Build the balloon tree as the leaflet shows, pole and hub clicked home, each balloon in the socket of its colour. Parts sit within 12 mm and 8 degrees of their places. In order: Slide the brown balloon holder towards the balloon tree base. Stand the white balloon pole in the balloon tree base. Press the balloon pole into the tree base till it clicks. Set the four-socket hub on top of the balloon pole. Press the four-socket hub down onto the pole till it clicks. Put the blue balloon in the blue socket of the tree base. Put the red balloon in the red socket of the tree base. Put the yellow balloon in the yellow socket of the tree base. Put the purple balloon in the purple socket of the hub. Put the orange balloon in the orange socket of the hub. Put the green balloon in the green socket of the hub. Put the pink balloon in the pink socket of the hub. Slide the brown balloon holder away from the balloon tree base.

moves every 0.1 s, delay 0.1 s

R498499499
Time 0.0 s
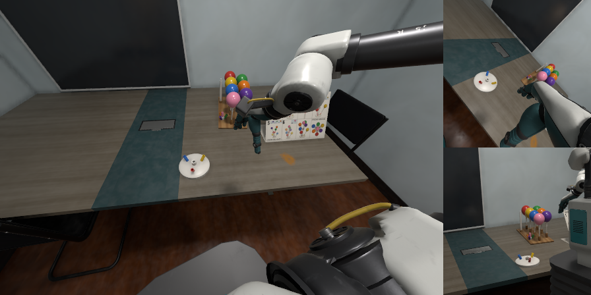C546 R520576335500600500458500591096t515488623i521606624m504606625r487607622l472604602e597501278

hold
Ri501500500r500489501l500498501
Ri502500500m501500500r500458494l502476507
Ri502500500m502500500r502437467l506446496
Rm502500500r503450448l507440468
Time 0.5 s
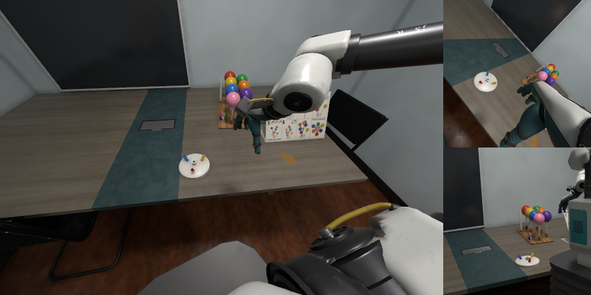C546 R520576335500600500458500591096t515488623i523605624m505606625r487576620l473588608e597501278

Rl505463455
Rl501489465
Rl500500486
Rt500501500i500499500m500499500r500501495l500501494
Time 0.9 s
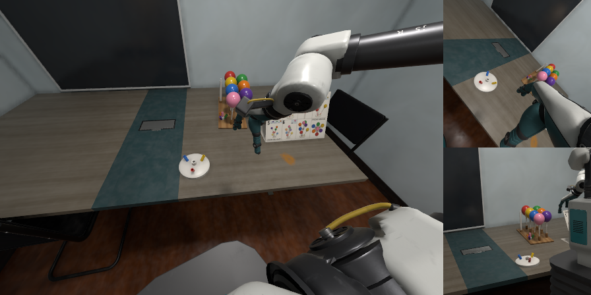C546 R520576335500600500458500591096t515488623i523606624m506606625r490539571l478538564e597501278

R499498500t500512501i500485501m500488500
R499497500
Rt500514501i501487500m500488500
Rt500512500i501489500m500488500
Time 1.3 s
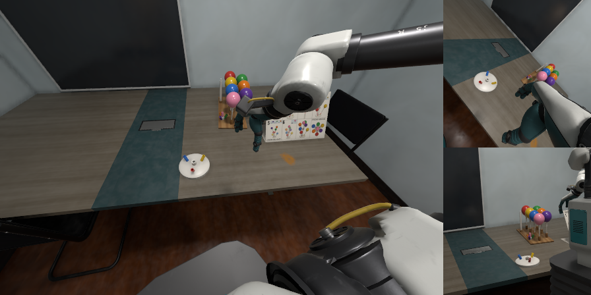C546 R520575335500600500458500591080t515499624i523591625m506595625r490540566l479539560e597502278

Rt500513500i500488500m500488500
Rt500512500i500495500m500488500
Rt500504500i500495500m500495500
Rt500503500m500495500
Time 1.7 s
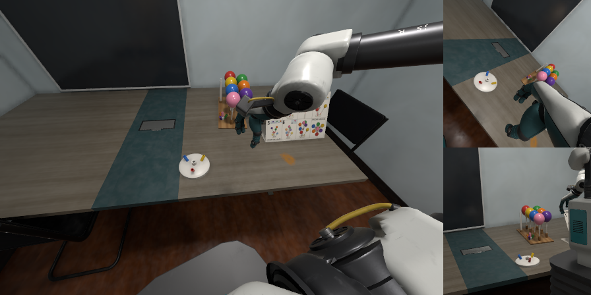C546 R520575335500600500458500591052t515514624i524580625m506581625r490540566l479539560e597501278

R498498499t500504500i500497500
R497497499t500502500
Rt501516498i499491499m500492498r500500498l500500499
R497498499t500499500i500499500m501500500r500500499l501500500
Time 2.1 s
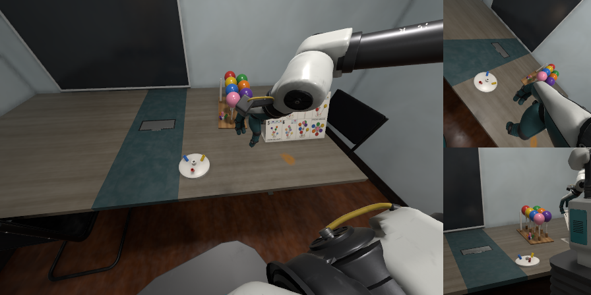C546 R519575335500600500458500591045t515517624i524577625m506577625r490540566l479539560e596501278

Rt500497500i500502500m500502500
Rr500500501
hold
B499498502
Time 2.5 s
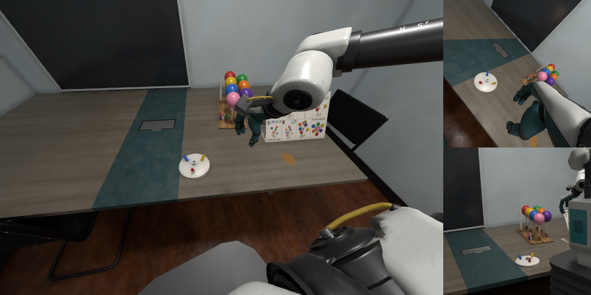C546 R519575335500600500458500591045t515517624i524577625m506577625r490540566l479539560e596500278

B498495507
B496491512
R500499500 B494487517
B492483521
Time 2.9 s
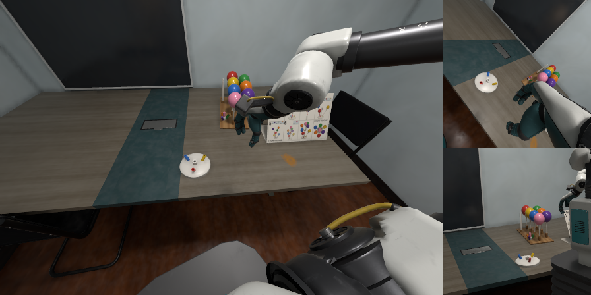C546 R520575335500600500458500591046t515517624i524577625m506578625r490540566l479539560e597501277

B490479526
B489476530
B488473534
B487470538
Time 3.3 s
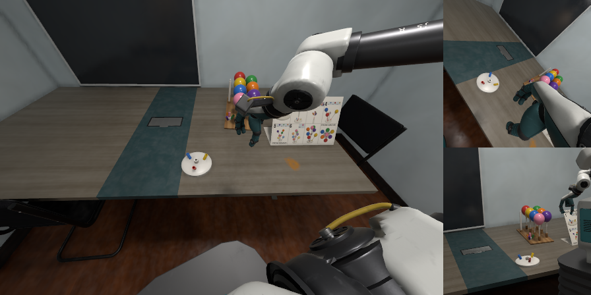C546 R519575335500600500458500591046t515517624i524577625m506578625r490540566l479539560e596501277

B486466542
B485464545
B484462548
B483460550
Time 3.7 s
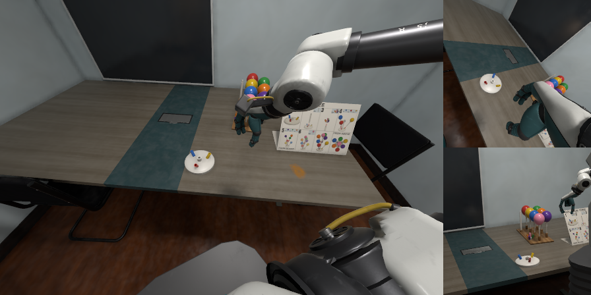C546 R520575335500600500458500591046t515517624i524577625m506578625r490540566l479539560e595501276

B482459552
B482457554
B482456555
B482456554
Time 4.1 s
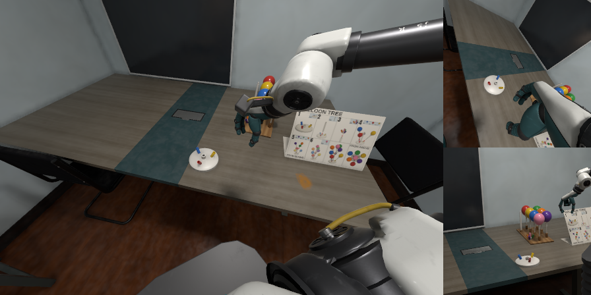C546 R519575335500600500458500591046t515517624i524577625m506578625r490540566l479539560e595500276

B481457555
B481457555
B482456555
B483457553
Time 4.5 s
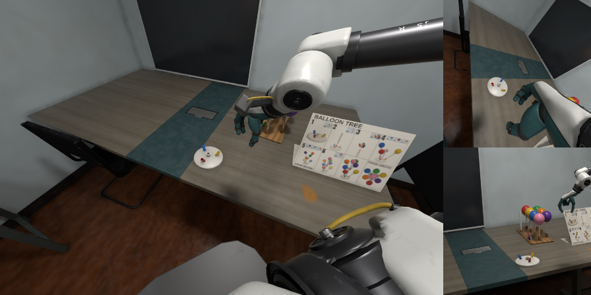C546 R519575335500600500458500591046t515517624i524577625m506578625r490540566l479539560e594500276

B483459552
B483460550
B483462548
B485465544
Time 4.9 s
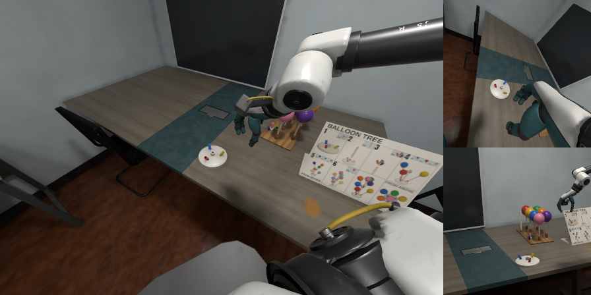C546 R519575335500600500458500591046t515517624i524577625m506578625r490540566l479539560e594500276

B486468541
B487470538
B488472535
B489476530
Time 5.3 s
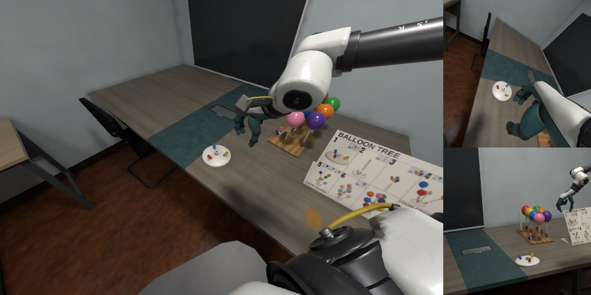C546 R519575335500600500458500591046t515517624i524577625m506578625r490540566l479539560e594500276

B491480526
B492484521
B494487516
B496491512
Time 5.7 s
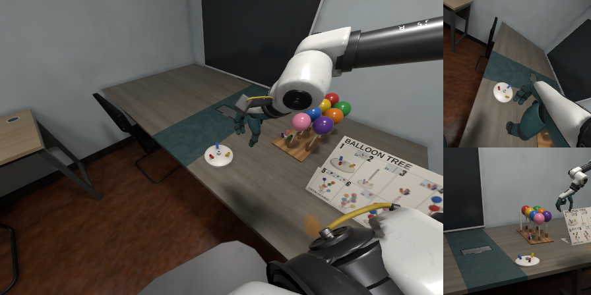C546 R519575334500600500458500591046t515517624i524577625m506578625r490540566l479539560e594499277

B498495507
hold
hold
hold
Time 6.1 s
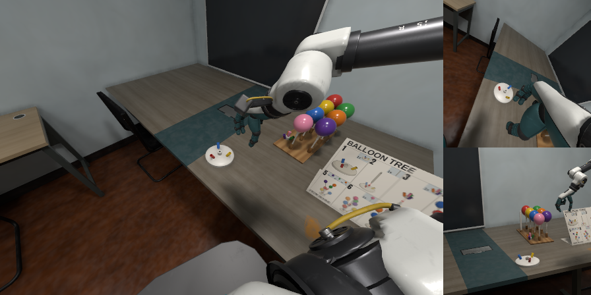C546 R519575334500600500458500591046t515517624i524577625m506578625r490540566l479539560e595500278

hold
hold
hold
hold
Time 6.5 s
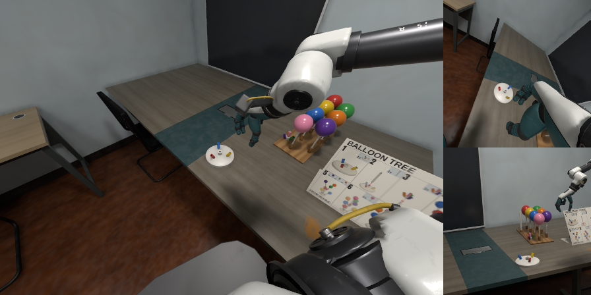C546 R519575335500600500458500591046t515517624i524577625m506578625r490540566l479539560e596500278

R496499499499501501500
R494499499499502504500
R492499499498503506500
R490499498497504508500
